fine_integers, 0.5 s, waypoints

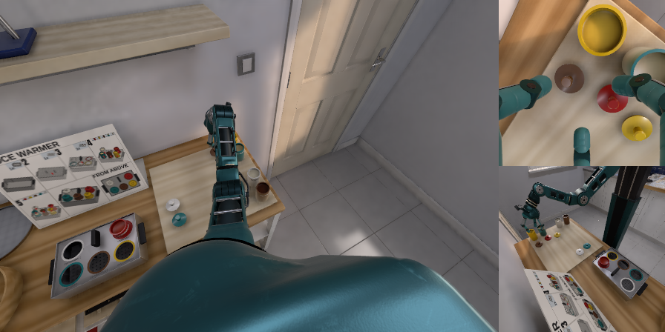R 679 -173 1001, 20 -5 -98, -98 -9 -20, 67, tips 0 -42 153, 36 21 152, -36 21 152. Base. Camera 95 -33 1606, 52 -26 -82, -45 -89 0
67860,-17327,100053,-22343,20446,-2856,6705,0,-4188,15262,3628,2094,15247,-3612,2086,15232,0,0,0

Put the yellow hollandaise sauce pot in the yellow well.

70590,-23831,100105,-21250,21496,-3359,6751,0,-4206,15264,3640,2129,15249,-3621,2117,15233,-1,0,5
